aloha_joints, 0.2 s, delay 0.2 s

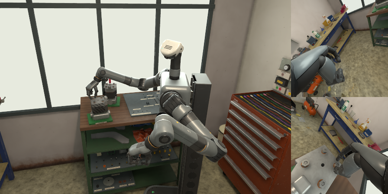R joints 37 46 -11 83 65 -79 -24, 670 -330 188, 0 -1 -100, 78 63 -1, 10, tips 17 28 124, 25 65 125, 6 44 75, -13 40 67. L joints -48 36 78 139 98 -93 -20, 217 511 284, 0 0 -100, -98 19 0, 10, tips 18 -28 107, 26 -65 109, 6 -44 75, -13 -40 67. Torso joints 727. Camera 150 1247 957, 5 -90 -43, -100 -7 2
[-0.830, 0.630, 1.356, 2.423, 1.709, -1.615, -0.345, 0.11, 0.018, -0.028, 0.107, 0.026, -0.065, 0.109, 0.006, -0.044, 0.075, -0.013, -0.040, 0.067, 0.649, 0.797, -0.185, 1.441, 1.140, -1.376, -0.414, 0.11, 0.017, 0.028, 0.124, 0.025, 0.065, 0.125, 0.006, 0.044, 0.075, -0.013, 0.040, 0.067, 0.727]

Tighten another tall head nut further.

[-0.830, 0.631, 1.355, 2.423, 1.708, -1.615, -0.344, 0.11, 0.018, -0.028, 0.108, 0.025, -0.065, 0.109, 0.006, -0.044, 0.074, -0.013, -0.040, 0.067, 0.622, 0.796, -0.182, 1.476, 1.092, -1.351, -0.331, 0.00, 0.017, 0.034, 0.124, 0.024, 0.055, 0.125, 0.006, 0.044, 0.075, -0.013, 0.040, 0.067, 0.727]
